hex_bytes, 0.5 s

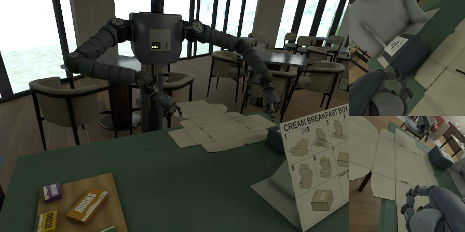R -15 460 933, 7 100 0, 100 -7 0, 0, tips 33 78 94, 28 110 122, 5 41 64, -10 37 59, -22 37 55. L 510 478 1012, 2 99 -17, -12 17 98, 0, tips 32 -78 94, 29 -110 122, 5 -40 64, -10 -37 59, -22 -37 54. Base. Camera 1311, 1 44 90, 100 -3 0

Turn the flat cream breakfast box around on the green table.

8198168587F67FE74CFFF800800800800800800800800800800800800800800800800800800800800800FFF800800800800800800800800800800800800800800800800800800
